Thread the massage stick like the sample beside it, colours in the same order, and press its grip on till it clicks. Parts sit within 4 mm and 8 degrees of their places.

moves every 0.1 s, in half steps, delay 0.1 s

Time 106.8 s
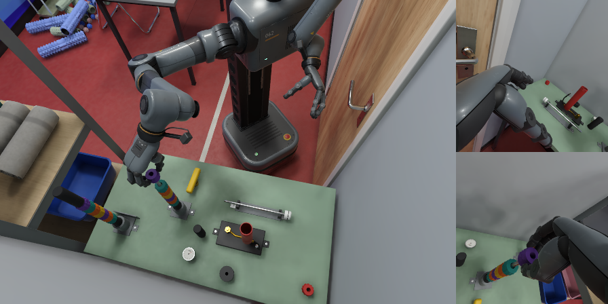C563 R433671321495600499432496427031t517523623i526570625m506570624r486543556e417666413 L547698393439550439430503572096t517513622i529394623m506393625r482393621e593601463

R502552502
R500548500t501512498i500494499m500494498
R500532500t500504500i500498500m500498500
R502512500t500499500i500501500m500501500
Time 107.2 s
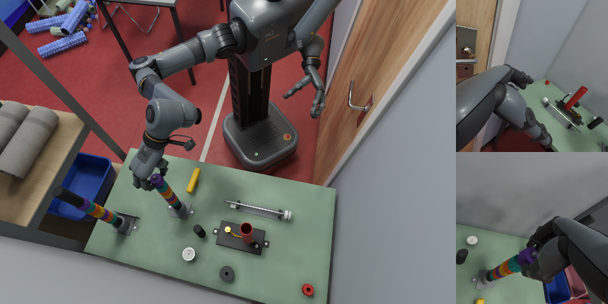C563 R433681321494600499432496427031t517523623i526570625m506570624r486543556e415671415 L547698393439550439430503572096t517513622i529394624m506393625r482393621e593601463

Rt500499500i500501500
R502500500t500499500i500502500m500502500
Rt500498500i500502500m500502500
Rt500495500i501506500m500507500r500499502
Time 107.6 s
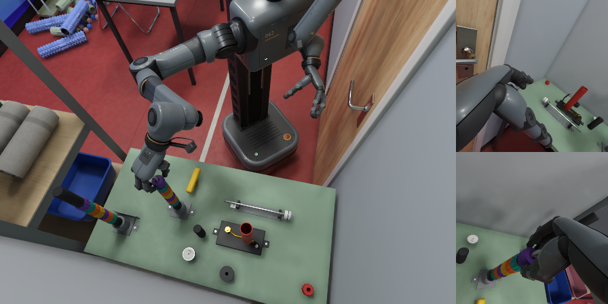C563 R433683321494600499432496427035t516520624i526572625m506572625r486543556e415672416 L547697393439550439430503572096t517513622i529394624m506393625r482393621e593601463

R498500502t500490500i501510500m500511500r500499505
Rt500492500i501509500m500509500r500499505
Rr500499505
Rr500499505
